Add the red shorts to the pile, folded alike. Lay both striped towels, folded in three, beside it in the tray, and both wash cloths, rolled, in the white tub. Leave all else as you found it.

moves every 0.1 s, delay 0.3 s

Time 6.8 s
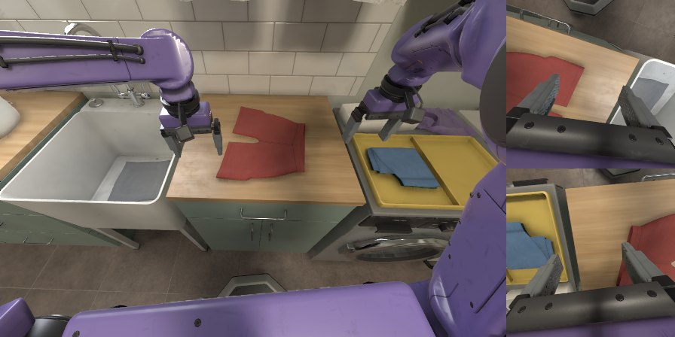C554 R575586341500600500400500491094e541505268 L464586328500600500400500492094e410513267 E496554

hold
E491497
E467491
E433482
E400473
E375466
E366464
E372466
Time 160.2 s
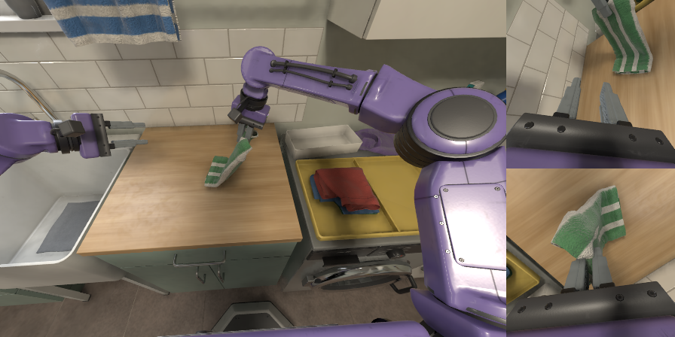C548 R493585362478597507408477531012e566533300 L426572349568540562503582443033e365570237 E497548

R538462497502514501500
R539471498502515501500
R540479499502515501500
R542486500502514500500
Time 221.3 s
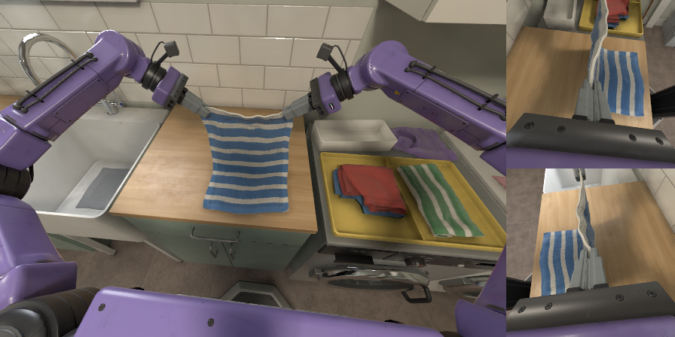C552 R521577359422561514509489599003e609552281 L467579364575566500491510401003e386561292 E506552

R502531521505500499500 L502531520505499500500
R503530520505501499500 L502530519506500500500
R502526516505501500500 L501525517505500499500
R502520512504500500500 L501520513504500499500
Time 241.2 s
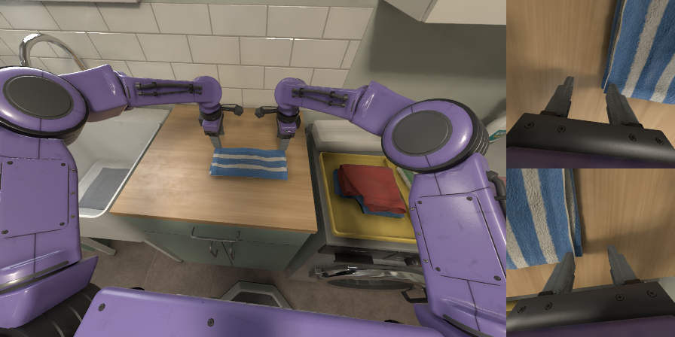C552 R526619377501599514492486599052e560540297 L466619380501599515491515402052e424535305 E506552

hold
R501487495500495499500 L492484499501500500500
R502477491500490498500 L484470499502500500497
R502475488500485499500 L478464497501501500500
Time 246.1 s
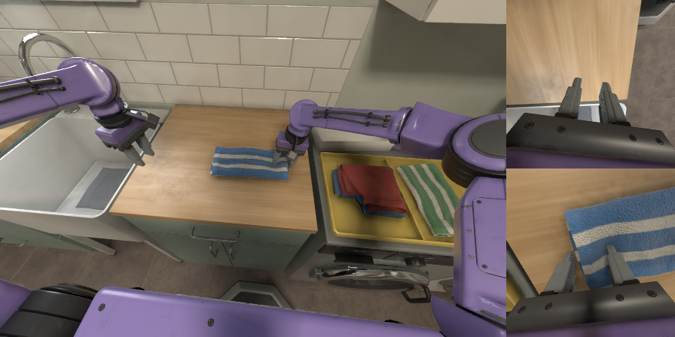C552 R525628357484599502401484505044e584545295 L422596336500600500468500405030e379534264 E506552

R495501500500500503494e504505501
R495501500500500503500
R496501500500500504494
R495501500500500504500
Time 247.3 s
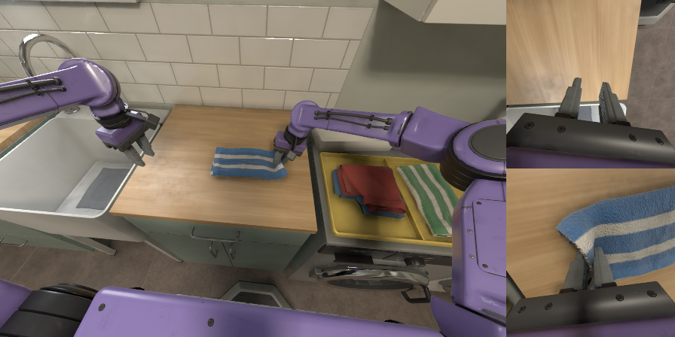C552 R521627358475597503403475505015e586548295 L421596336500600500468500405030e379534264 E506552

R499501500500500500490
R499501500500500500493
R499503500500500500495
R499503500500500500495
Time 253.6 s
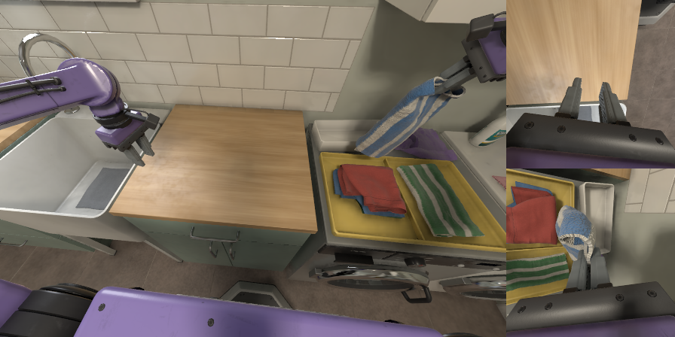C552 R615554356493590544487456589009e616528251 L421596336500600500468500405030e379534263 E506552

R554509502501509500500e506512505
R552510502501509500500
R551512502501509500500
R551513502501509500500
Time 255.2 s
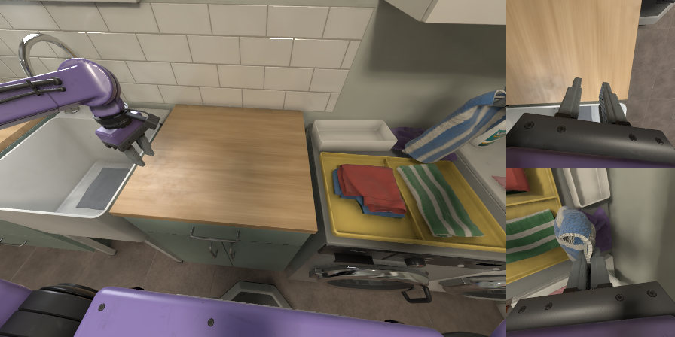C552 R656563358504588547508453588009e618536259 L421596336500600500468500405030e379534263 E506552

E424483
E393476
E376472
E376472
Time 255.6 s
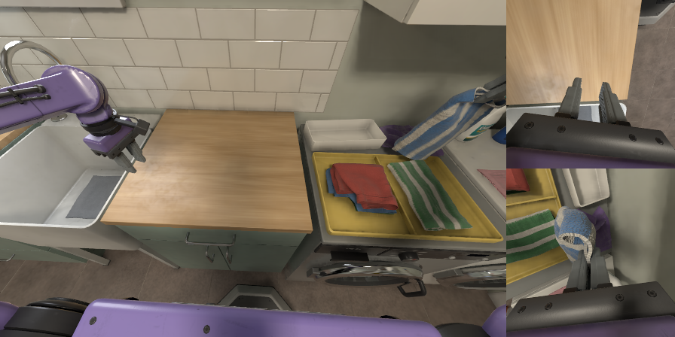C550 R639564376498588547497452588009e614537273 L409597324500600500480500402030e376534247 E499550

E394476
E428483
hold
hold
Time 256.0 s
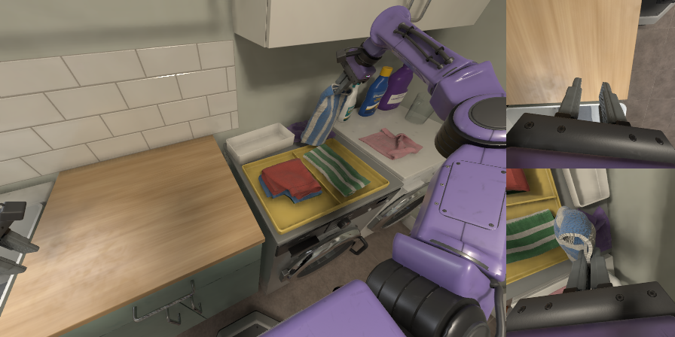C543 R543566426474588540451452573009e575539325 L373599261500600500534500406030e386537179 E467543

hold
hold
hold
hold
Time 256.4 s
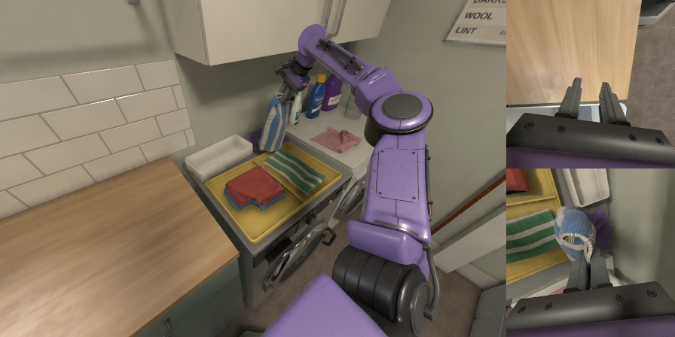C542 R525567429470588537445452569009e567540331 L371599250500600500542500409030e391537169 E462542

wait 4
R501504501
R502510502
R505517503
R507522502501501501500
R508524500e520513498
R508524497502500502500e524514496
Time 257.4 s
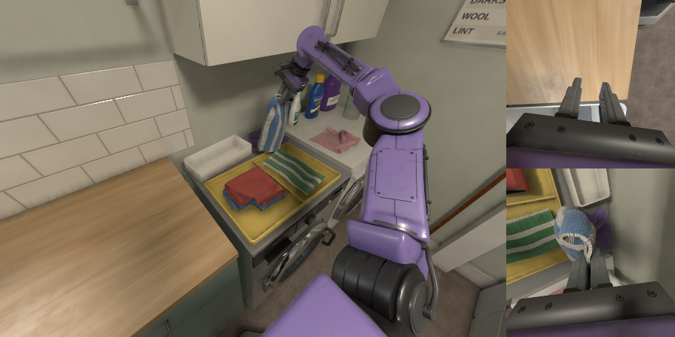C542 R525569429470588537445453569009e567540331 L371600250500600500542500409030e391537169 E462542

R509523494502500503500e527515494
R511522490503500503500e532516490
R513521486503501503500e537520486
R515521483504501503500e539527486
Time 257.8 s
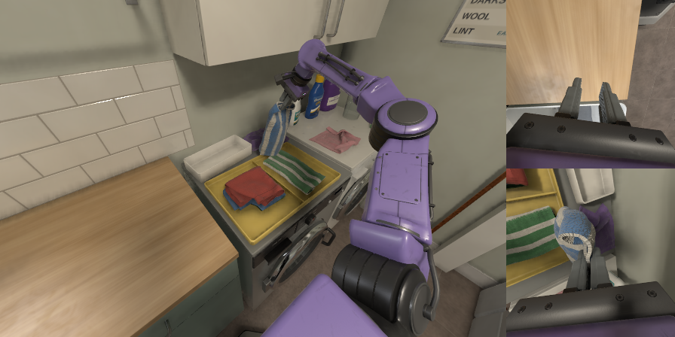C542 R528577429469587539446450568009e574544330 L371599250500600500542500409030e391537168 E462542

R516521481504500504500e540536485
R515521481504500504500e536548488
R515521480504500504500
R516521479504500503500
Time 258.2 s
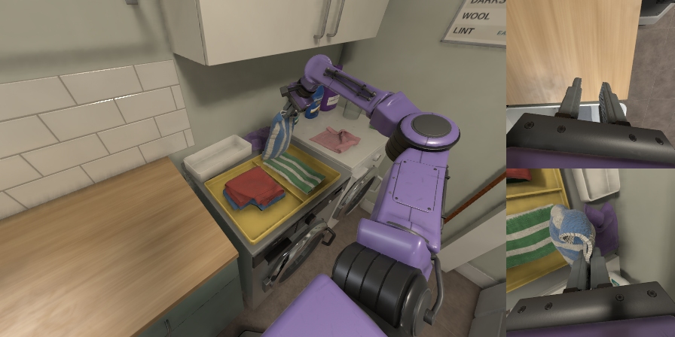C542 R532584425467585542447447566009e587552326 L371599250500600500542500409030e391537169 E462542

R517520478504500504500e523563484
R518521477504500504500
R520521477504500503500e516553476
R520521477504501503500e514545474
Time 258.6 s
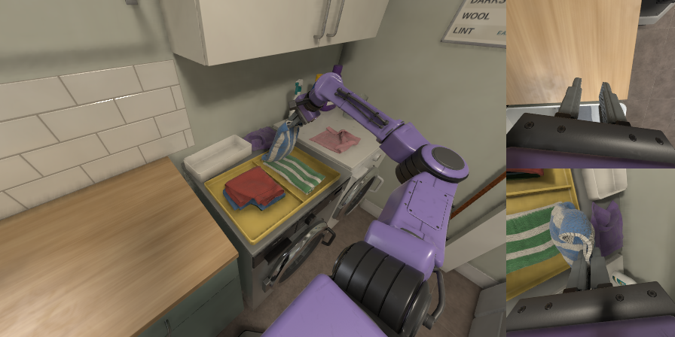C542 R538592417463580546450441563009e597572321 L371599250500600500542500409030e391537168 E462542

R519521477504501503500e512541472
R518522478504500504500
R517522479505500504500
R515523480504500503500
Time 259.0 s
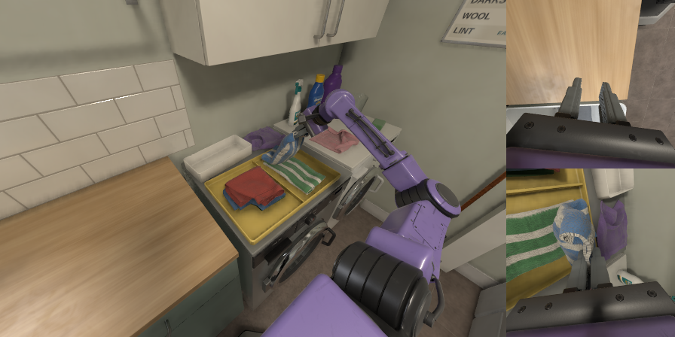C542 R544599409460577550452436560009e602589313 L371599250500600500542500409030e391537168 E462542

R514523481504500503500
R513523481504500503500
R513524482504500503500
R513524482504500503500e495532469
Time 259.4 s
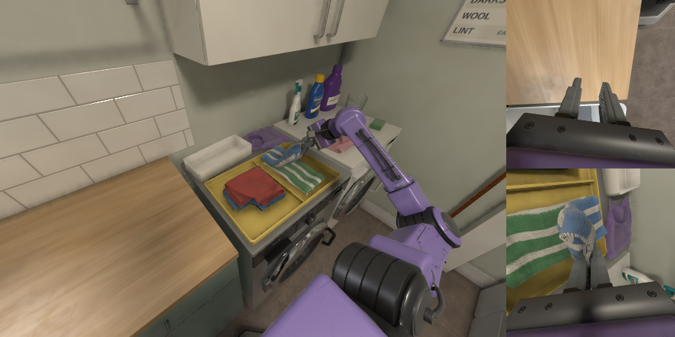C542 R549605403458573553455432557009e604601303 L371599250500600500542500409030e391537168 E462542

R513525483504500503500
R511524484504500504500e496523469
R509521487503500503500e499514472
R507517490503500503500e501507478
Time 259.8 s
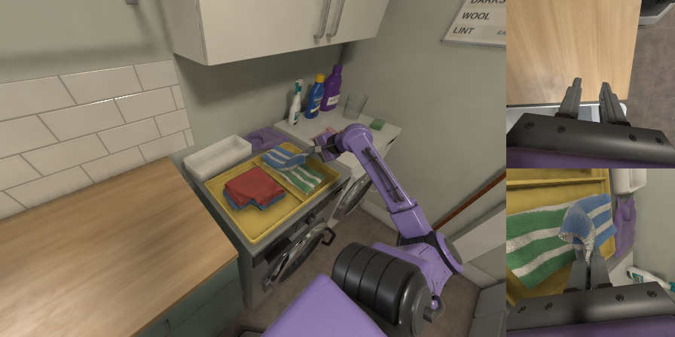C542 R554614397455569557457427554009e603612293 L371599250500600500542500409030e391537169 E462542

R505510494
hold
hold
hold
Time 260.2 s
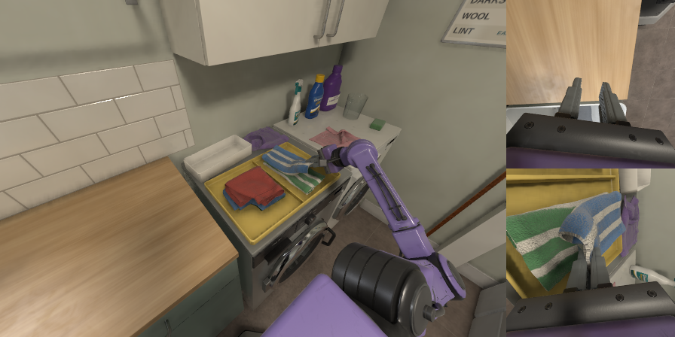C542 R557620393453566559459424551009e603615285 L371599250500600500542500409030e391537169 E462542

R501502498
R503506496e504497493
R505510492e507494487
R506513490e509490483
R506515489e509489481
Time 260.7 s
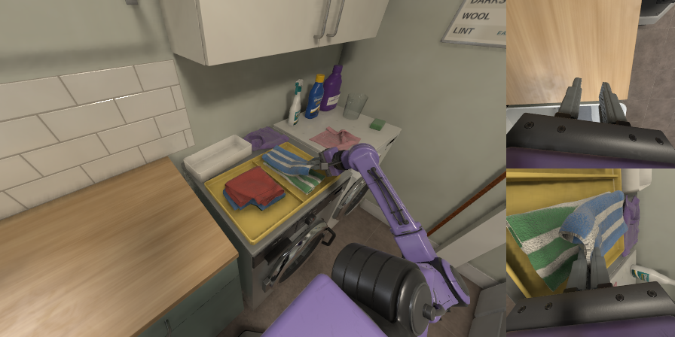C542 R557621392453565559459424551009e603615284 L371599250500600500542500409030e391537168 E462542

R506516488e509488481
R506516488500500500500e510487482
R506515488e509486484
R505514490499500499500e508487488
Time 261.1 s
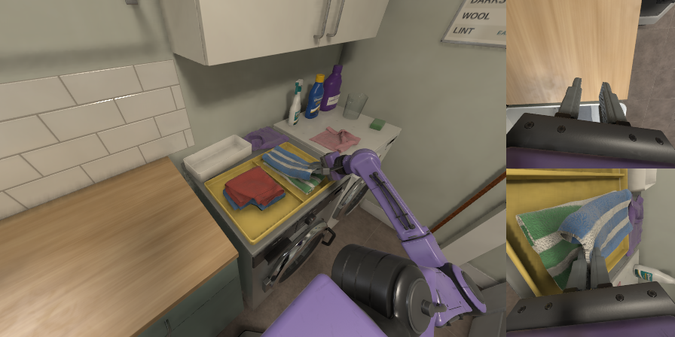C542 R559625389453565559460424551009e606612278 L371599250500600500542500409030e391537169 E462542

R504511492e506489491
R503507495
hold
hold
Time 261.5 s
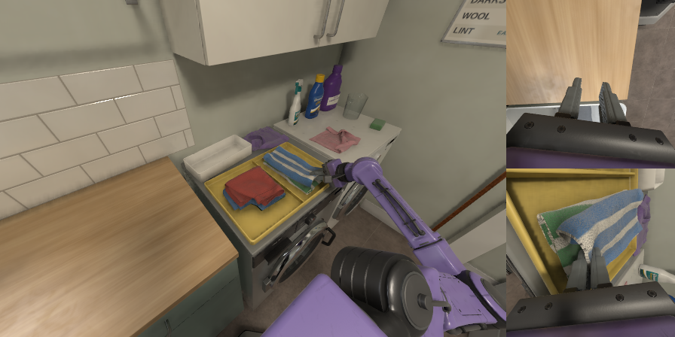C542 R561630386453566559459425552009e609607273 L371599250500600500542500409030e391537169 E462542

hold
hold
R500500499500500500510
R500499499500500500521e503492500
R501498498e505488499
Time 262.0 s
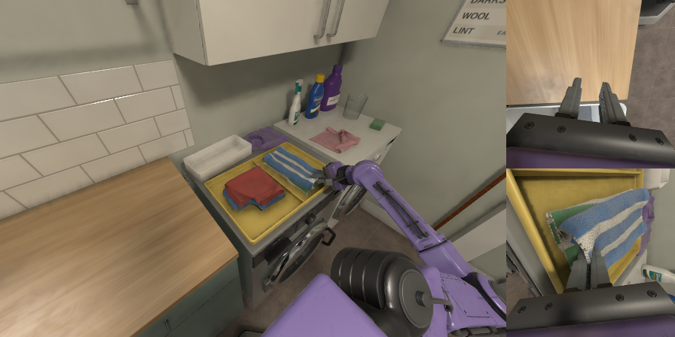C542 R561632385453566558459425552009e609607273 L371599250500600500542500409030e391537169 E462542

R502496498e506486499
R504496495500500499500e506487496
R505495493499500499500e505488494
R507494490
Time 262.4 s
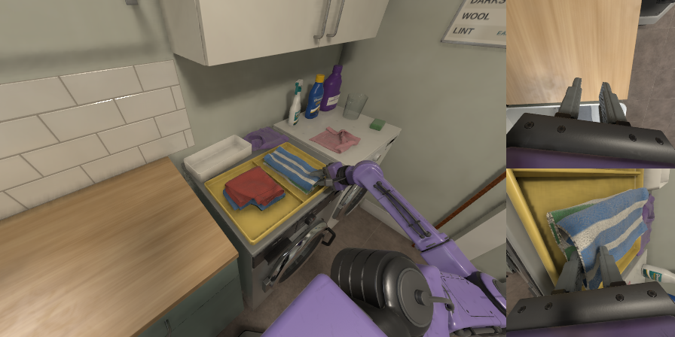C542 R562631384454567558459425552030e611604272 L371599250500600500542500409030e391537169 E462542

R509493488499500499500
R510490487498499499500
R511485486498500498500
R511479487497500498500
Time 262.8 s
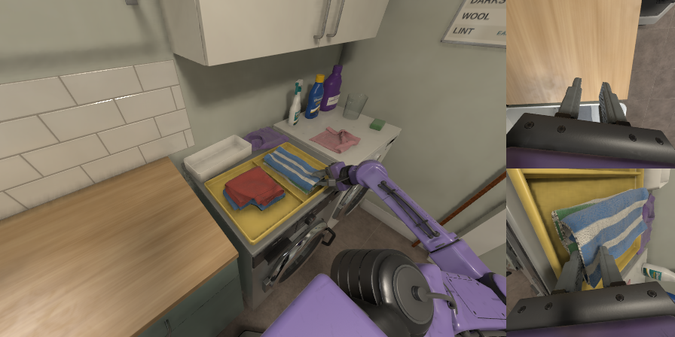C542 R564629381454568558458426553030e612601269 L371600250500600500542500409030e391537169 E462542

R510475487497500498500
R507472491496500498500
R504471496496500497504e505485508
R498469504495500496500e506481520
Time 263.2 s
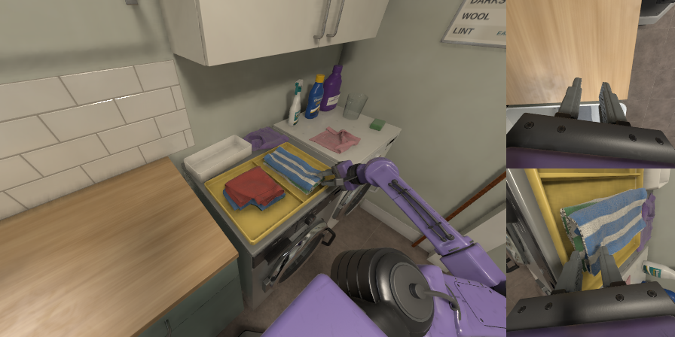C542 R567623377456570556456429555030e613598266 L371600250500600500542500409030e391537169 E462542

R494468510494499495504e506478530
R491471514494500495500
R491476514495500496500
R493485510
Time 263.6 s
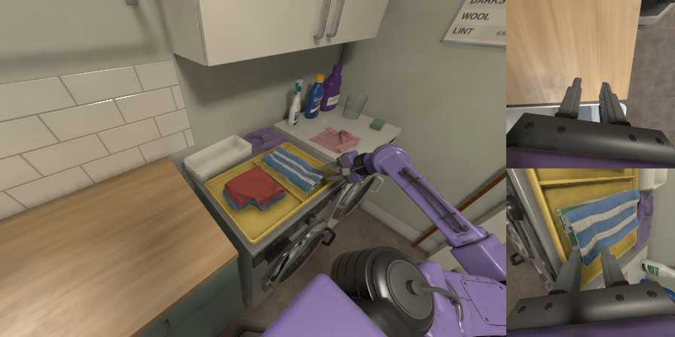C542 R568613377459575552453434559035e615592271 L371599250500600500542500409030e391537169 E462542

hold
hold
R500499500
hold
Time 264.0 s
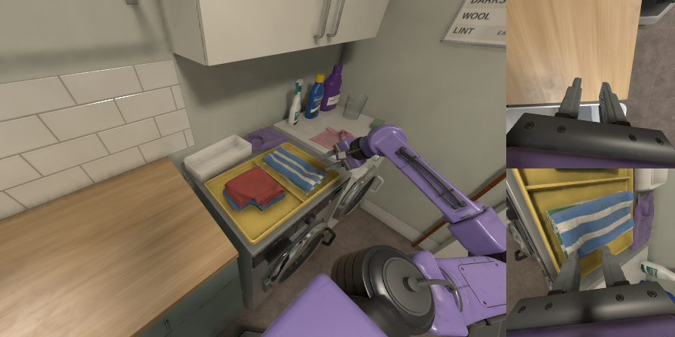C542 R565607381461579548451438561035e616586279 L371599250500600500542500409030e391537168 E462542

hold
R493498499500496497500 L502500501500503500500
R485496497500493495500 L504499502500507500500e496507499
R474494495500488491500 L507498504501512500500e493513498
R466493493500484489500 L509498505501516501503e490518499
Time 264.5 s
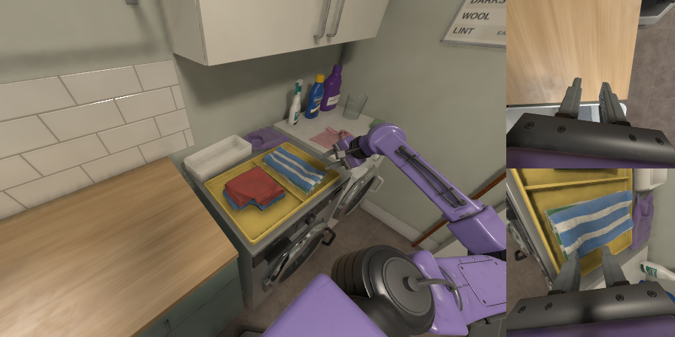C542 R565607381461579548450438561035e616586279 L371599250500600500542500409030e391537169 E462542

R461491492500481487500 L510499506501518501500e490518500
R459491491501480487500 L511499507501519501500e491516502
R459492490501481486500 L511499508501519501500e492514503
R459492489501481486500 L512498508501519501500e493512503
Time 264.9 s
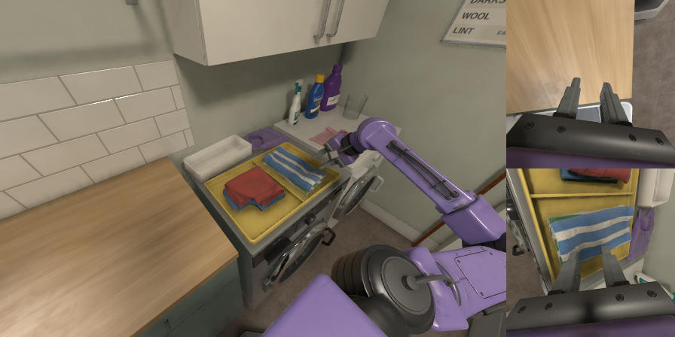C542 R554604378464584541432446550035e615583286 L374599252499600501524501403033e388542168 E462542

R458493488500481486500 L512498508501519501500e494508505
R458493488500480487500 L512499508501519501500e496504505
R458495487500480487500 L511499509501519501500e497501507
R459496486500480487500 L512500510501519501503
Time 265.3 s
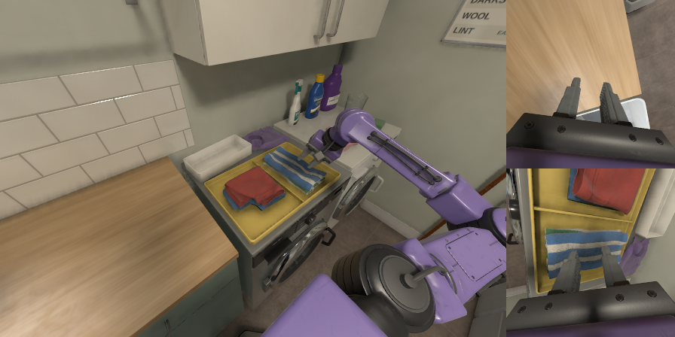C542 R540602375469589534415458532035e612579296 L378598254498600502502502400033e386546169 E462542

R459497485500480487500 L512500510501519501500
R459499484500480488500 L512500510500519501500
R458499483499480489500 L512500510500519501500
R458500482498479490503 L512500510500520501500
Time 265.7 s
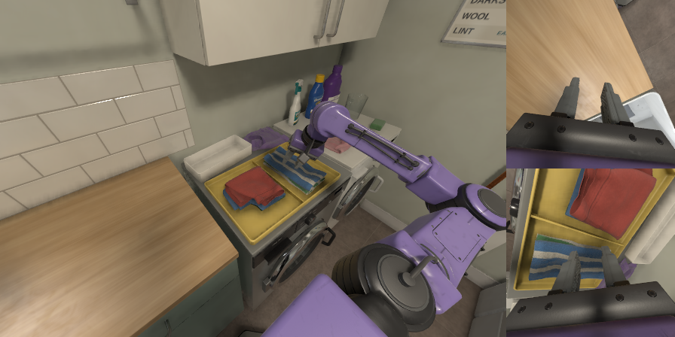C542 R528600371475592529406470514035e607575309 L382598257497600503483503401036e385546171 E462542

R458500481497478491500 L513500510500520501500
R458501480497478492500 L513500511500520501504
R457501479497478492500 L513500511500520501500
R457500479497478493503 L513501511499520501505
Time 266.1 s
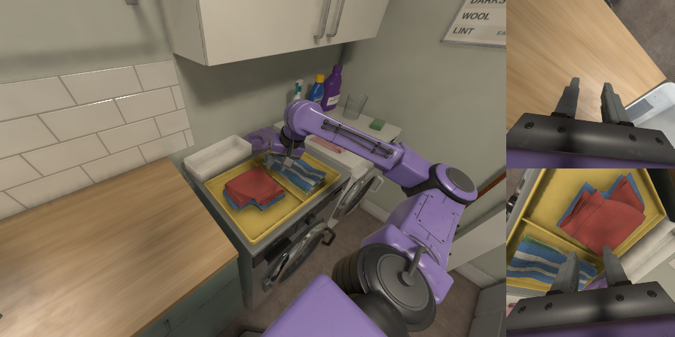C542 R514600365480596522402482491038e598572320 L386598260497600504461502408036e385544174 E462542

R457500478497478492500 L513501511499520501500e498498513
R457500477497478492500 L513501512499520500500e497499514
R456501476497478492500 L514501513500520500500
R456500475496478492503 L513501513500520500503
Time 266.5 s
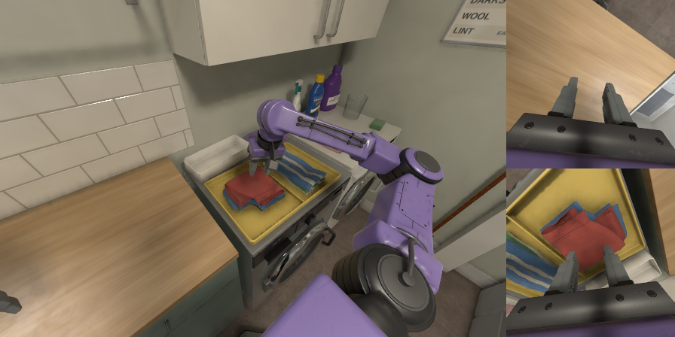C542 R500600358485598514406490467041e586569330 L390598264496600504441501419041e384542179 E462542

R456500475496478492500e450493521 L514502513500520501500
R458500475497478493500 L513501512500520501500
R463500477497481494500 L512502511499517501500
R471500481498485495500 L510501509499513500500
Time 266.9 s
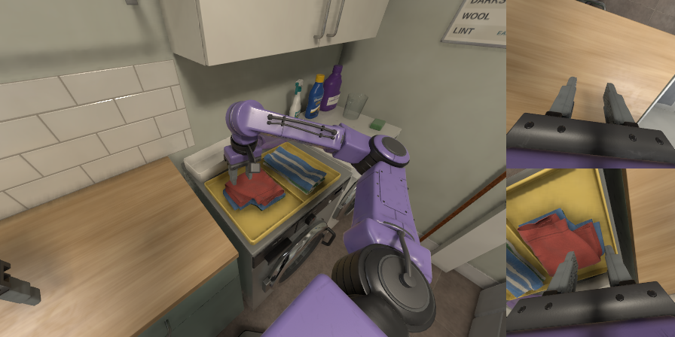C542 R485601350492599507417497445044e571565338 L394599269497600504424500435044e384542183 E462542

R482499488499491497500 L507501506500508500500
hold
hold
R500500499
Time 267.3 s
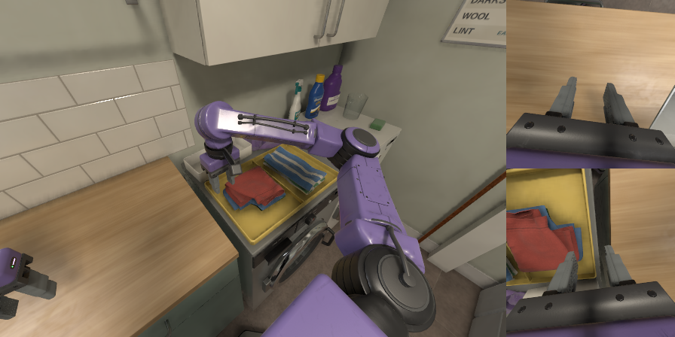C542 R475601343498600503429501430044e558563342 L398599272497600504414499448044e384540187 E462542

hold
hold
B500500499
B500500495
B500500488
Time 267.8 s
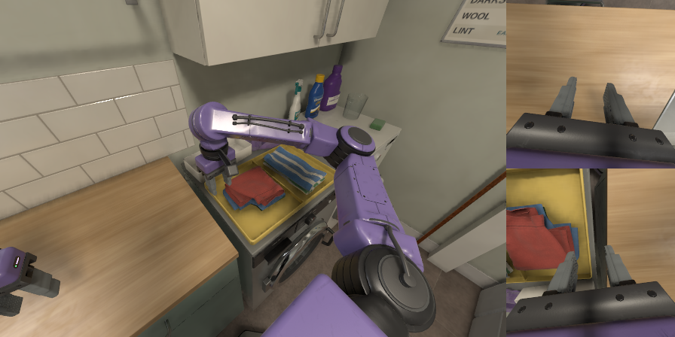C542 R474601343498600503429501429044e557563342 L398599272497600504414499450044e384541187 E462542

B500500481
B500500474
R501500501 B500500468
B500500462
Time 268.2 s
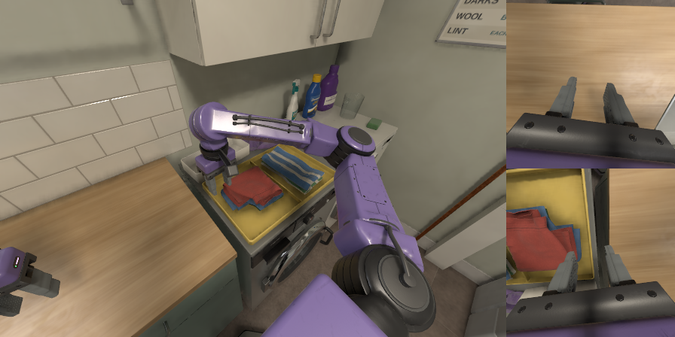C542 R474601343498600503429501429044e557563342 L398599272497600504414499449044e384541188 E462542

B500500457
R501500500 B500500452
B500500446
R501500500 L501500501 B500500441
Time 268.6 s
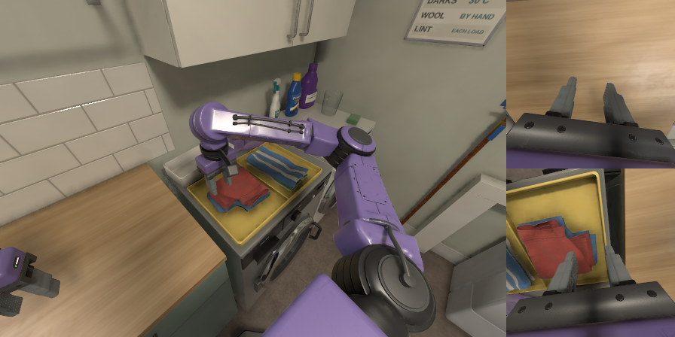C542 R474601343498600503429501429044e557563342 L398599272497600504414499449044e384541187 E462542

B500500436
B500500432
R501500500 B500500428
L500499500500501500500 B500500424
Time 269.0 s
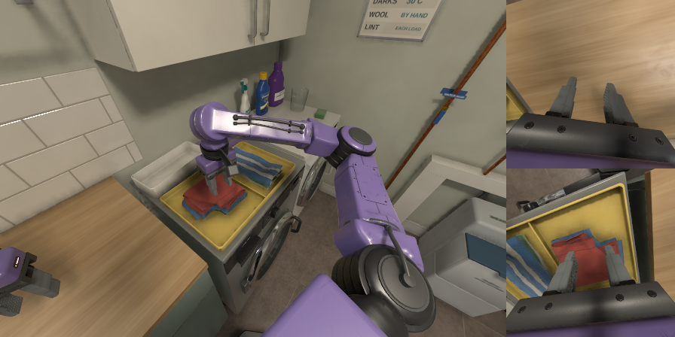C542 R474601343498600503429501429044e555563343 L398599272497600504414499449044e384541185 E462542

B500500421
B500500418
L501500500 B500500416
B500500414
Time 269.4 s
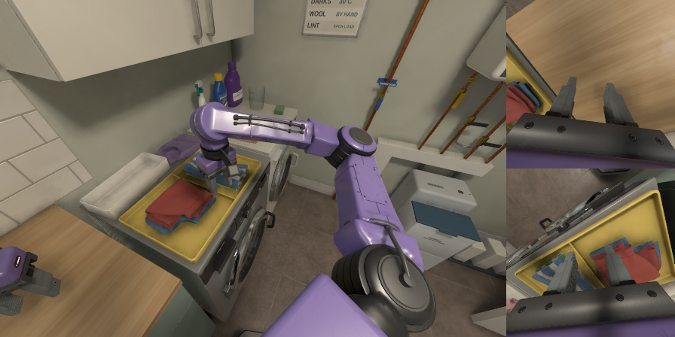C542 R474601343498600503429501429044e558563342 L398599272497600504413499450044e384541188 E462542

B500500413
B500500411
B500500410
B500500410
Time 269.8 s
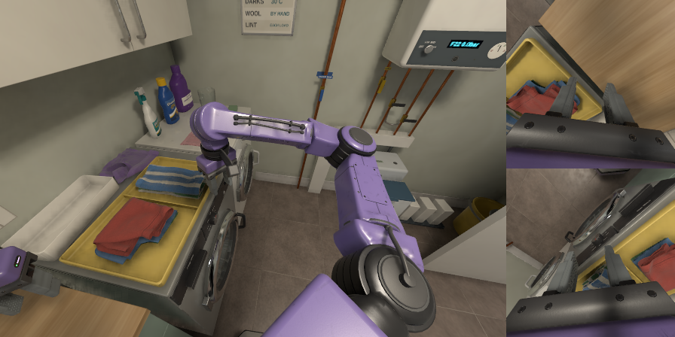C542 R474601343498600503429501429044e558563342 L398599272497600504413499450044e384540188 E462542

B500500411
B500500412
B500500413
B500500415
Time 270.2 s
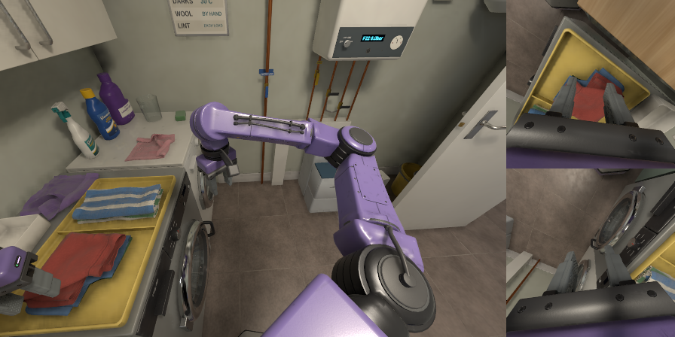C542 R474601343498600503429501429044e558563342 L398599272497600504413499450044e384540188 E462542

B500500418
B500500421
B500500424
B500500427
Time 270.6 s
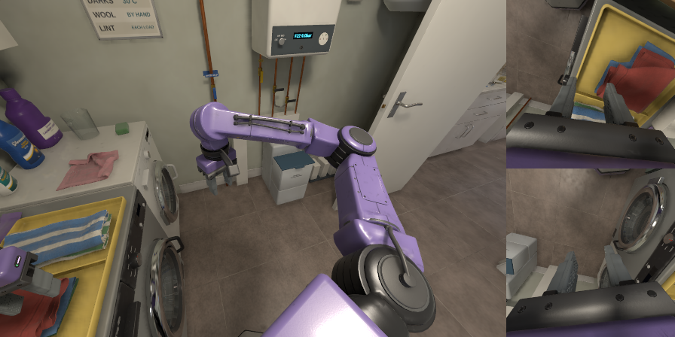C542 R474601343498600503429500429044e558563342 L398599272497600504413499450044e384540188 E462542

B500500431
B500500435
B500500440
B500500445
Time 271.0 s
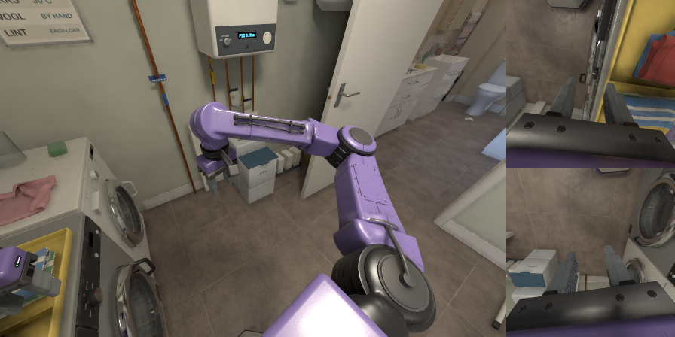C542 R474601343498600503429500429044e558563342 L398599272497600504413499450044e384540188 E462542

L499500499 B500500451
B500500456
B500500462
R499499499 B500500467
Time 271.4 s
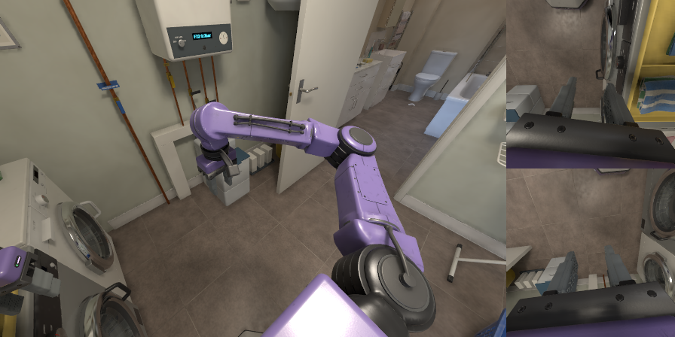C542 R474601343498600503429500429044e556563342 L398599272497600504413499450044e384540186 E462542

B500500474
L500500499 B500500480
R499500500 L500500499500499500500 B500500487
B500500493
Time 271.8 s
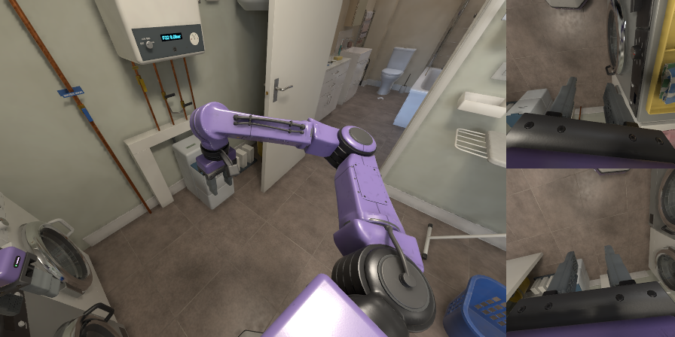C542 R474601343498600503429501429044e557563342 L398599272497600504413499450044e384541187 E462542

L499500499 B502500499
B506500502
R499500500 L499500500 B512500504
B519500506
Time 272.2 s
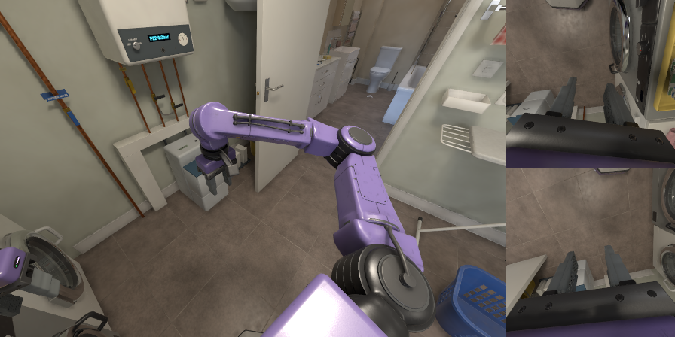C542 R474601343498600503429501429044e557563342 L398599272497600504414499449044e383541188 E462542

B525500508
B531500510
B537500511
B543501513
